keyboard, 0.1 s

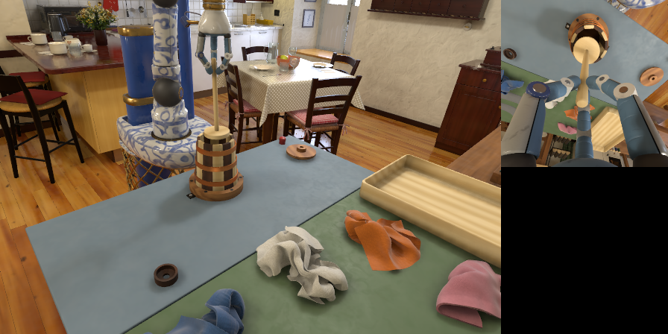R -92 199 914, 0 100 -1, 79 1 62, 9, tips 0 -15 147, 10 5 147, -10 5 147. Base. Camera 598, 2 49 87, 100 -4 0

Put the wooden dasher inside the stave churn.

> d1 r1 w2 x9
